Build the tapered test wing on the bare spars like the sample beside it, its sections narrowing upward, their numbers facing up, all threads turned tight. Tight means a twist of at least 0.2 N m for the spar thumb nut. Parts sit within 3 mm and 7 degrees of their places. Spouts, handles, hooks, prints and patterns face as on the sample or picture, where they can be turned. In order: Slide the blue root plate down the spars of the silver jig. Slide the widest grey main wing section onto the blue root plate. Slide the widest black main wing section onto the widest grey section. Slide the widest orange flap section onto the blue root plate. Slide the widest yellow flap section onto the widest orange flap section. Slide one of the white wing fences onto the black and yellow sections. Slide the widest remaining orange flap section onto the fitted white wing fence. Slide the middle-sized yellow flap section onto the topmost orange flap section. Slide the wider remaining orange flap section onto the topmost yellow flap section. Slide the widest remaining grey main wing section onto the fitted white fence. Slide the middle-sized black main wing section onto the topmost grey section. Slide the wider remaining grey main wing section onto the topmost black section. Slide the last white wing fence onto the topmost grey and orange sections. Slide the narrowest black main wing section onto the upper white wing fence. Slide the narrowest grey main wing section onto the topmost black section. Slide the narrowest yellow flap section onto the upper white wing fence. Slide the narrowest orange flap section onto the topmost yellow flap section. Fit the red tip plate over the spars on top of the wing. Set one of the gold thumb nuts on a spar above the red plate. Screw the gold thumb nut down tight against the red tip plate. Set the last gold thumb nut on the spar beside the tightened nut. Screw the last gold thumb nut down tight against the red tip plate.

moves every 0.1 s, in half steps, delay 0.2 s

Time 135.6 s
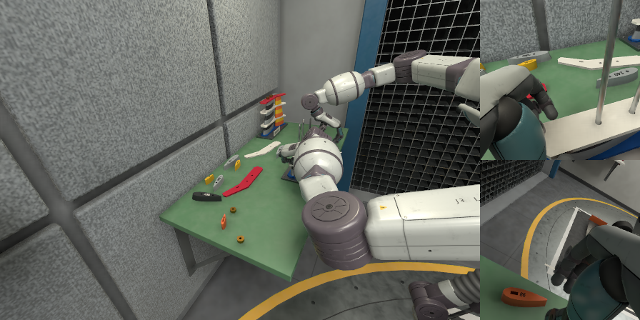C530 R622634523505599509589500454033t521531653i533585654m509584654e693543507 L561636472523589539586500448035t524480640i524404641m508445592e547586323

R512512507502484500500
hold
R502502501502498500500
hold
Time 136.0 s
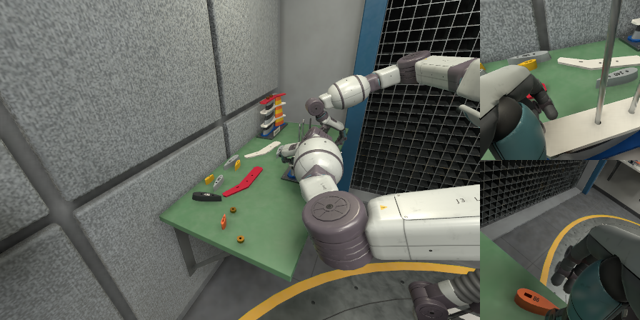C530 R626638526503599511597500474033t521531653i533585654m509584654e697544506 L561636472523589539586500448035t524480640i524404641m508445592e547586323

hold
R503506505
R505514513
R507522519
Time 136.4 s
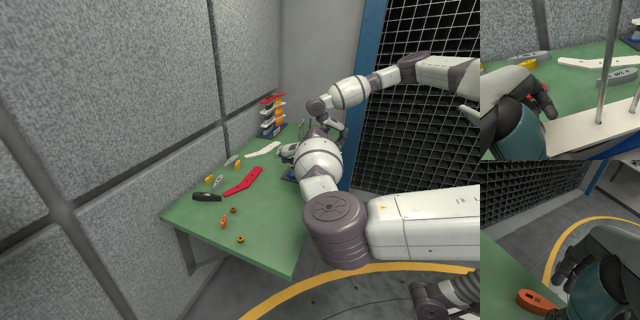C530 R627639526503599512597500475033t521531653i533585654m509584654e697544506 L561636471523589539586500448035t524480640i524404641m508445592e547586323

R507528521500500498500
R506536515
R504538507
R502532501
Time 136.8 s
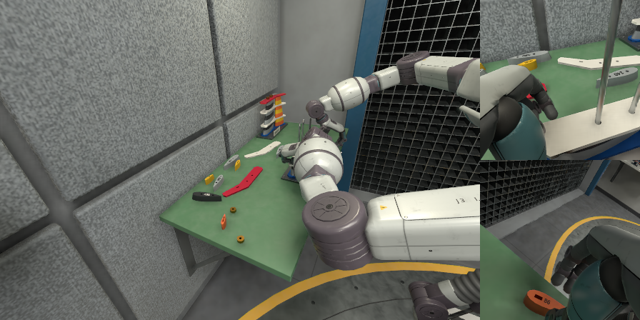C530 R628643529503599512597500475033t521531653i533585654m509584654e696545506 L561636472523589539586500448035t524480640i524404641m508445592e547586323

R500522500t500502500i500499500m500499500
R500514500t500506500i500496500m500496500
hold
R500502500i500496500m500496500
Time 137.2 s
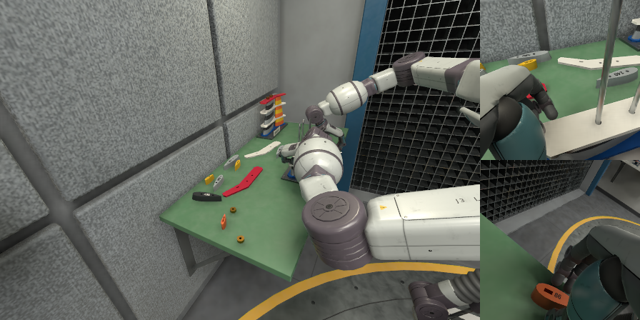C530 R629650530504599512597499475033t521532653i533585654m509584654e693546507 L561636472523589539586500448035t524480640i524404641m508445592e547586323

Rt500503499i500499500m500499500
Rt501514496i499494498m499494498
Rt500502500i500498500m500498500
Rt500501501i500497501m500496501
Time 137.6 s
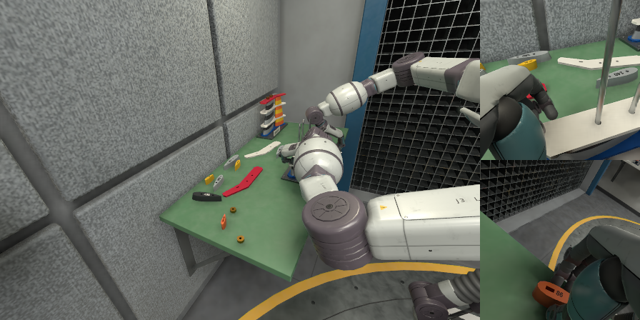C530 R629651530504599512597500475023t522537653i533580654m509580654e693546507 L561636472523589539586500448035t524480640i524404641m508445592e547586323

Rt500504499i500498500m500498500
Rt502520493i499492497m499492496
Rt504532486i498486494m499487493
Ri498485494m499486493
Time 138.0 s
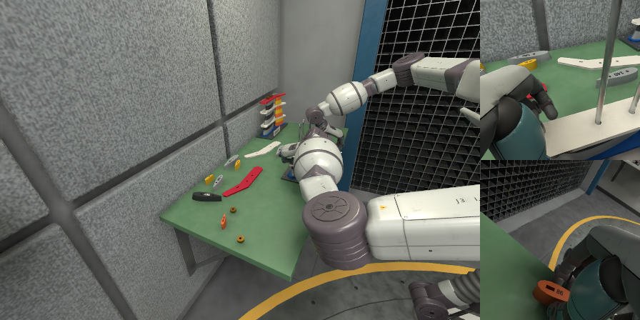C530 R629651530504599512597500475016t522541653i533578655m509577655e693546507 L561636471523589539586500448035t524480640i524404641m508445592e547586323

Rt504531487i498483494m499485493
Rt503530487i498482494
hold
hold
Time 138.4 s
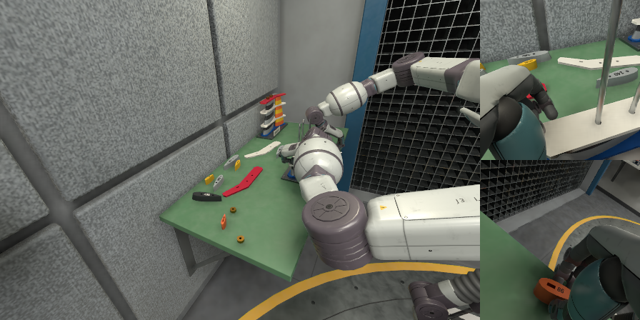C530 R629651530504599512597500475012t522545651i533578654m509576653e693546507 L561636472523589539586500448035t524480640i524404641m508445592e547586323

R500484500
R500468500500504500500
R496456499500522500500e504486501
R489452499500542500500
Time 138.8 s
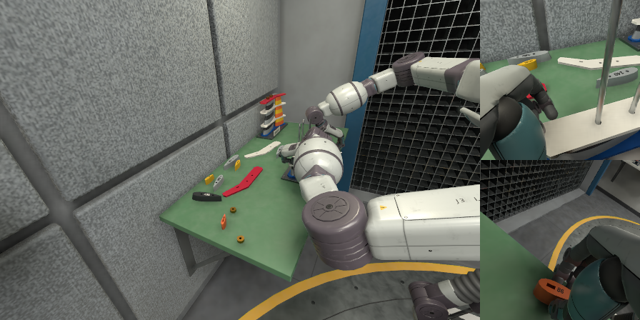C530 R629650530504599512597500475012t522544652i534578654m508576653e693546506 L561636472523589539586500448035t524480640i524404641m508445592e547586323

R477450498500556500500
R472454495498564500500
R467458494498566500500
R469460493500566500500
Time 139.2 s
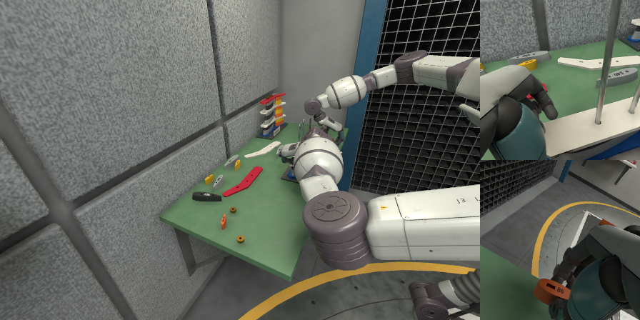C530 R626640530506599511586500450012t522544652i534578654m508576653e693544507 L562636471523589539586500448035t524480640i524404641m508445592e547586323

R469462493500566500500
R470464495498566500500
R470464495498566500500
R472464495500564502500
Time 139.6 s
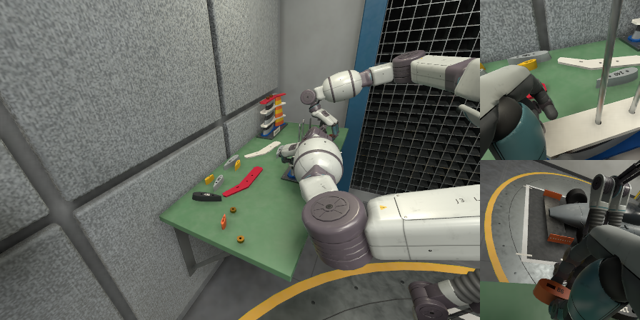C530 R620631528511599507552500414012t522544652i534578654m508576653e691543507 L561636472523589539586500448035t524480640i524404641m508445592e547586323

R476464494500564502500
R478464493500566502500
R480464493499566502500
R482462492499566502500
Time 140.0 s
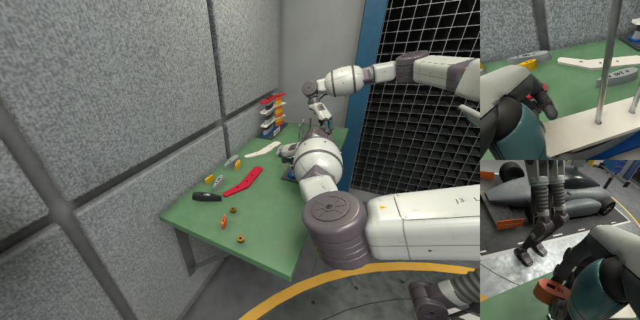C530 R614623527513599501506500400012t522544652i534578654m508576653e695543506 L561636472523589539586500448035t524480640i524404641m508445592e547586323

R483462492500566502500
R486462493500566502500
R488460493500566502500
R487460491500566502500e571514480 Le502500500
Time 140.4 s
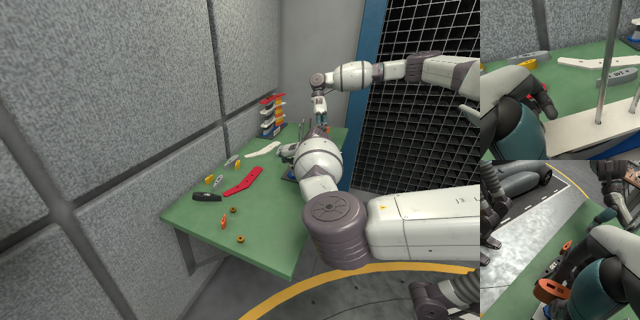C530 R609615525512599495458500409012t522544652i534578654m508576653e706543505 L561636472523589539586500448035t524480640i524404641m508445592e547586323

R489458490500566502500
R489456488500572502500
R495460487500570502500
R495458489501566504500
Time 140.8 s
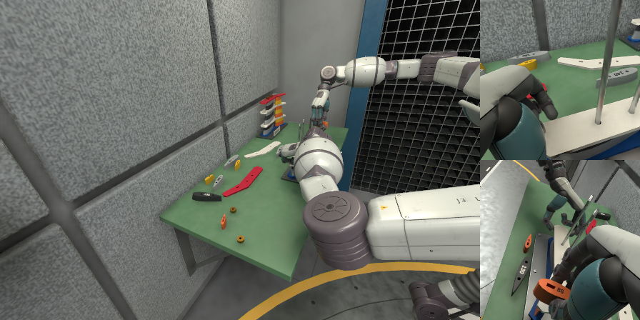C530 R606606523508599490421501439012t522544652i534578654m508576653e719545501 L561636472523589539586500448035t524480640i524404641m508445592e547586323

R493458487501566504500
R490458486500566502500e546504478
R486458485500566502500e535504483
R483458482500564502500e524500488
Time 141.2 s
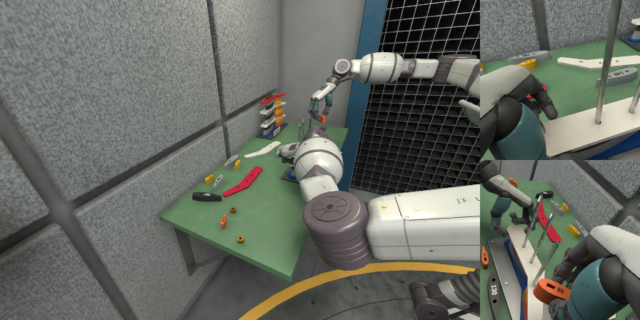C530 R604597520502599487401500486012t522544652i534578654m508576653e733547495 L562636472523589539586500448035t524480640i524404641m508445592e547586323

R479460481502564501500e509496496
R474464478502564500500e495492503
R469470477500562500500e480492511
R467476477500556502500
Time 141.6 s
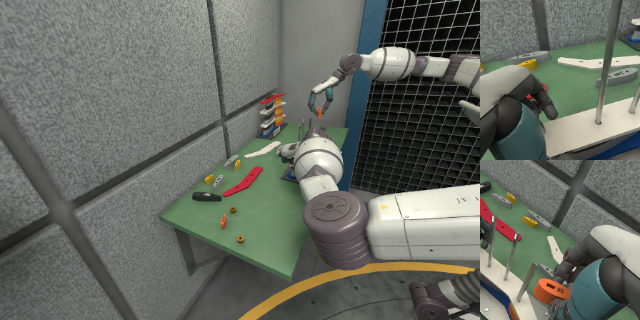C530 R601588517496599488406500534012t522544652i534578654m508576653e738547493 L561636472523589539586500448035t524480640i524404641m508445592e547586323

R468480479502546501500
R475488482502536500500
R482498488501526498500
R490506494500518498500
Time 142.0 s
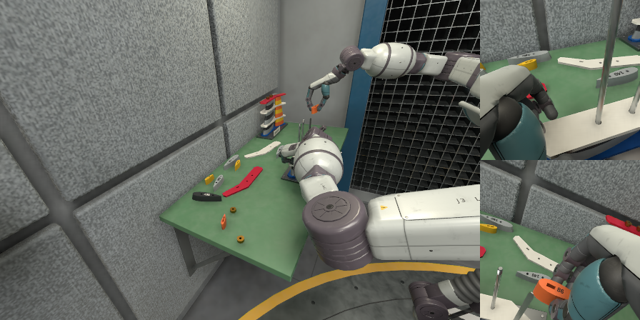C530 R594582512491599491428500569012t522544652i534578654m508576653e732545496 L561636472523589539586500448035t524480640i524404641m508445592e547586323

R497510497500510500500
R500508498500504500500t505530488i497482494m500485494
hold
hold
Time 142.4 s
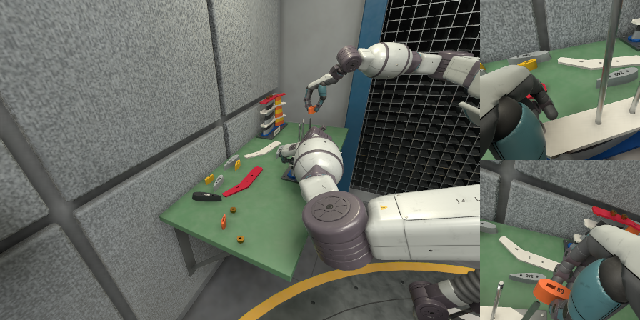C530 R591583511490599492439500579012t522544652i534578654m508576653e728544498 L561636472523589539586500448035t523480640i524404641m508445592e547586323

hold
hold
R502502500502502501500
R501504498505502503500
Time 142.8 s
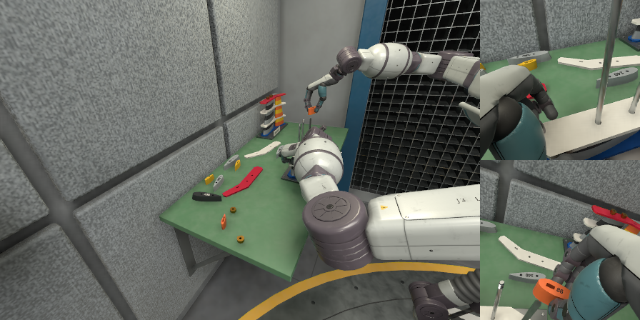C530 R591583511490599492439500579012t523544652i534578654m510576654e727544498 L561636472523589539586500448035t524480640i524404641m508445592e547586323

R501506498505502503500
R501506498503504503500
R501506498503502503500
R500508500
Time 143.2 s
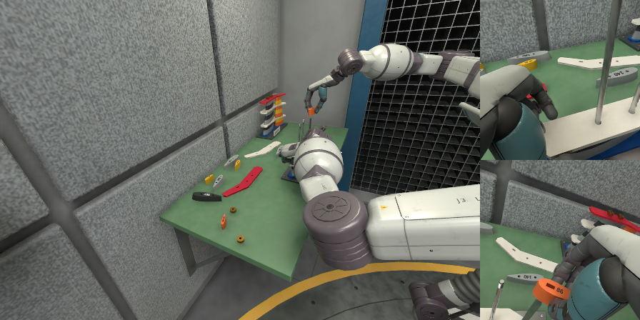C530 R592584510488599495440497580012t523544652i534578654m510576654e728544498 L561636471523589539586500448035t523480640i524404641m508445592e547586323

R500510500
R500512500
R500512500
R500510500
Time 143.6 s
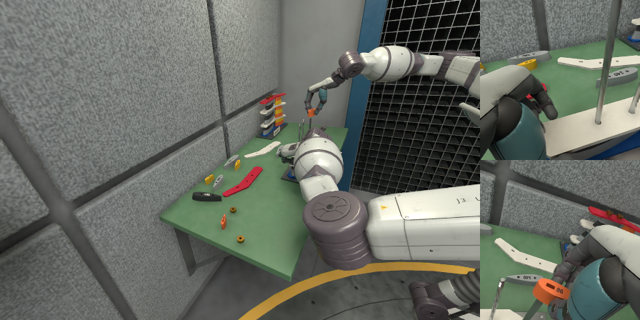C530 R592586510487599496441495580012t523544652i534578654m510576654e729544497 L561636472523589539586500448035t524480640i524404641m508445592e547586323

R500510500
R500510500
R500510500
R500510500
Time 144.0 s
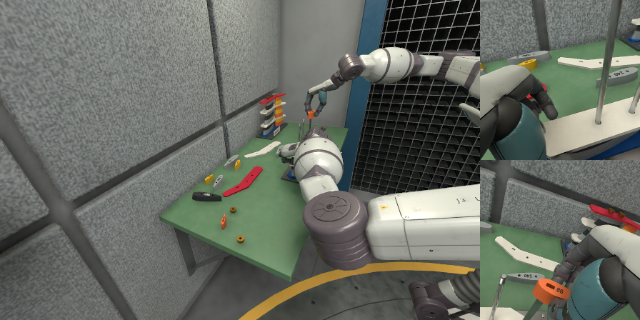C530 R592588510487599496441495580012t523544652i534578654m510576654e729544497 L561636472523589539586500448035t523480640i524404641m508445592e547586323

R500510500
R500510502
R500510502
R500510500
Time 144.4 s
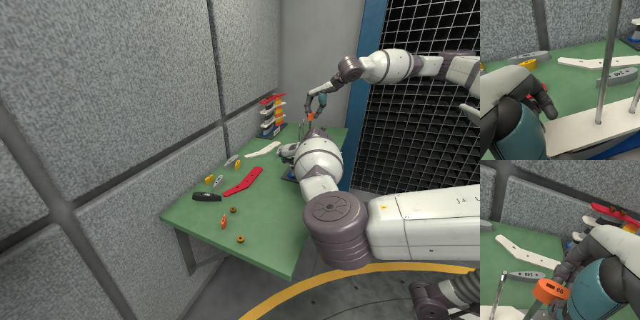C530 R592591510487599496441495580012t523544652i534578654m510576654e730544497 L561636471523589539586500448035t524480640i524404641m508445592e547586323

hold
hold
hold
R500512500
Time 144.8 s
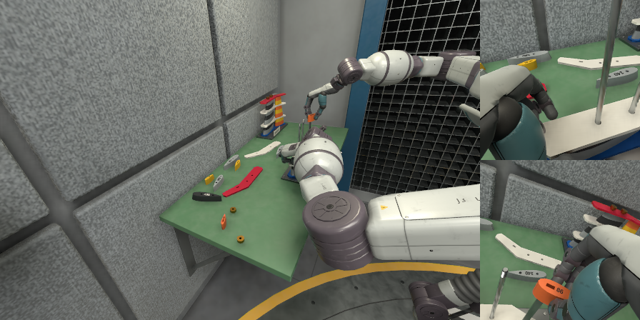C530 R592592510487599496441495580012t523544652i534578654m510576654e730544497 L561636472523589539586500448035t523480640i524404641m508445592e547586323

R500528500499500502500e504508499
R500552502497500503500
R502568501497500505500
R502578501
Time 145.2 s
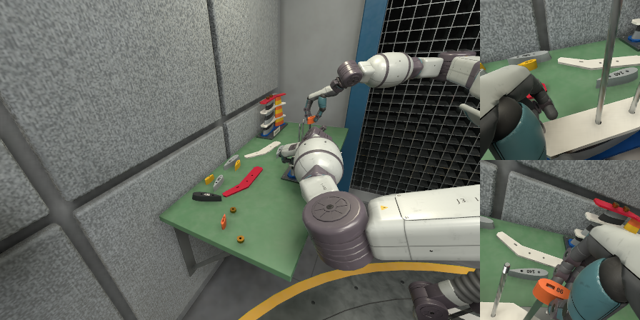C530 R592596510486599495441495580012t523544652i534578654m510576654e730544497 L561636471523589539586500448035t524480640i524404641m508445592e547586323

R500582500499500502500
R500582500e491502504
R500578500e489506507
R500568500
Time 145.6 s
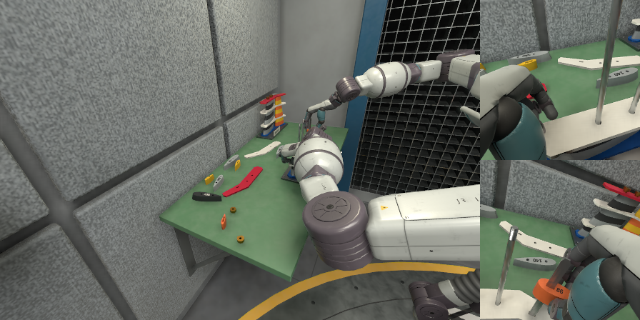C530 R592613510484599494441496580012t523544652i534578654m510576654e730544497 L561636471523589539586500448035t523480640i524404641m508445592e547586323

R500552500
R502540500
R500528500
R500516500
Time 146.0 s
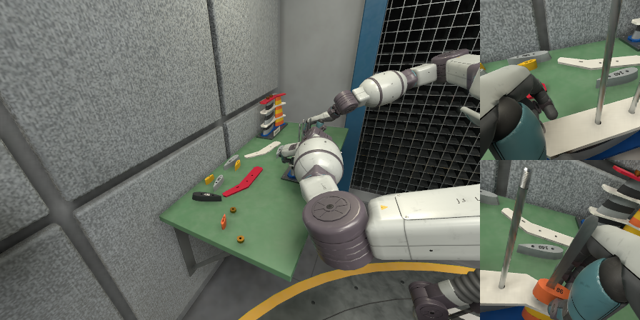C530 R592627510484599493441496580012t523544652i534578654m510576654e728545498 L561636471523589539586500448035t523480640i524404641m508445592e547586323

R500508500
hold
hold
hold
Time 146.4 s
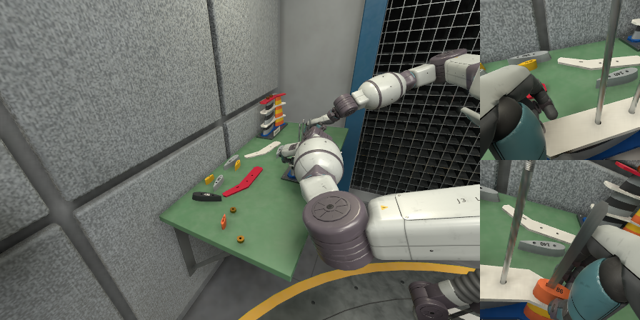C530 R592629510484599494441495580012t523544652i534578654m510576654e727544498 L562636471523589539586500448035t523480640i524404641m508445592e547586323

R500502500
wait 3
Rt502519493i498489496m499491496
Rt500503499i500498499m500498499
Rt500499500i500501500m500501500
hold
Rt500499500i500501500m500501500
Rm500501500
Rt500496500i500504500m500504500
